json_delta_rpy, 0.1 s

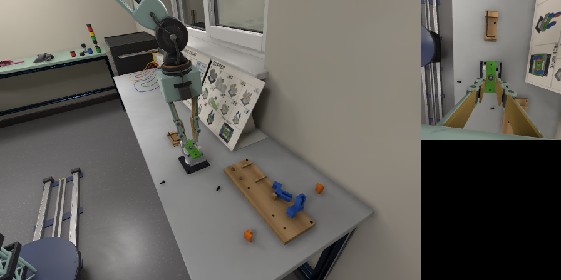R 877 -169 129, 1 -1 -100, 100 -8 1, 28. Base. Camera 695 -780 557, 32 75 -58, 89 -45 -8

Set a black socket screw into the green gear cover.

{"arm": {"position": {"x": 1.3, "y": -4.5, "z": 0.6}, "rotation": {"roll": 0.0, "pitch": 0.3, "yaw": -6.8}, "grip": 0.17}}
